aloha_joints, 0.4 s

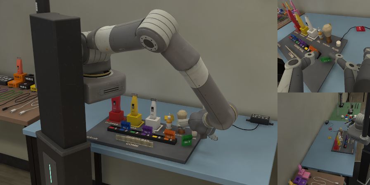R joints 96 69 39 103 -17 70 -48, 364 -243 109, 29 79 -54, 84 -48 -24, 31, tips 0 -29 176, 30 122 159, 0 26 177, -30 120 161. Torso joints 868. Base. Camera -647 -1113 732, 61 72 -33, 77 -64 0
[1.672, 1.204, 0.673, 1.797, -0.305, 1.223, -0.840, 0.21, 0.000, -0.029, 0.176, 0.030, 0.122, 0.159, 0.000, 0.026, 0.177, -0.030, 0.120, 0.161, 0.868, 0.000, 0.000, 0.000]

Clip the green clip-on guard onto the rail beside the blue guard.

[1.476, 0.893, 0.546, 2.035, -0.121, 0.824, -0.210, 0.16, 0.000, -0.026, 0.176, 0.030, 0.124, 0.157, 0.000, 0.022, 0.178, -0.030, 0.124, 0.158, 0.868, 0.000, 0.000, 0.000]
